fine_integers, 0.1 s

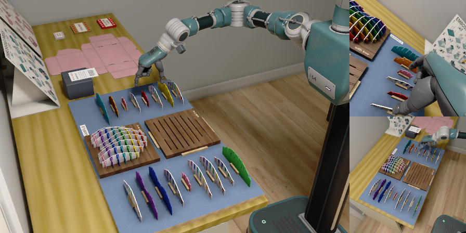R 558 -397 135, 9 0 -100, 99 -6 9, 61, tips 15 -5 124, 16 98 125, 6 44 74, -10 40 66, -22 39 60. Camera 956 889 947, -29 -75 -59, -93 37 -1
55756,-39670,13549,22390,21180,1001,6139,1527,-542,12431,1558,9837,12512,617,4358,7421,-1008,3999,6631,-2166,3929,5958

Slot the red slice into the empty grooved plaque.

56176,-42641,10411,22379,21149,1011,4542,1526,684,12420,1558,8556,12505,610,4339,7493,-1065,3981,6700,-2097,3886,5986
